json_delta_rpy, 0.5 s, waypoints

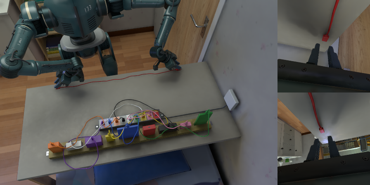R 269 -226 42, -12 -69 -71, 98 -18 0, 23. L 391 493 41, 12 70 -71, -99 17 0, 23. Base. Camera 1084 -27 1052, -50 19 -85, 35 94 0

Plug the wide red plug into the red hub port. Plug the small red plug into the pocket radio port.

{"right": {"position": {"x": -0.7, "y": -1.6, "z": -25.8}, "rotation": {"roll": 0.0, "pitch": 0.0, "yaw": 0.5}}, "left": {"position": {"x": 0.3, "y": -0.8, "z": -25.1}}}
